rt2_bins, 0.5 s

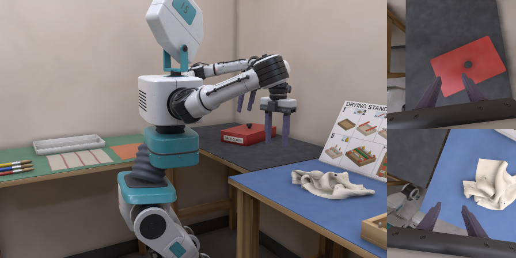R 400 -220 152, 0 0 -100, 44 -90 -1, 61. L 542 359 187, -6 29 -96, 97 25 1, 60. Base. Camera -294 -1383 484, 29 93 -21, 95 -30 -1

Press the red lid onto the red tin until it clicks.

0 128 128 128 128 128 128 134 126 127 129 127 128 129 136 128 128 128
